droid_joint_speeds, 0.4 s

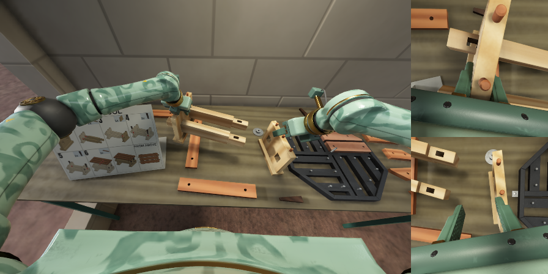R joints 76 71 -80 131 82 -80 74, 438 -270 234, 46 13 -88, 22 -98 -3, 52. L joints 79 27 -87 82 81 -78 67, 602 116 172, 42 -10 -90, -26 -97 -2, 22. Torso joints 407. Base. Camera 119 2 616, 61 2 -80, 3 -100 0

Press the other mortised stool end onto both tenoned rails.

[-0.06, -0.01, -0.17, -0.34, -0.21, 0.24, -0.13, 0.53, -0.01, 0.02, 0.01, 0.04, -0.03, 0.02, 0.02, 0.89, -0.001, 0.000, 0.000, 0.000]
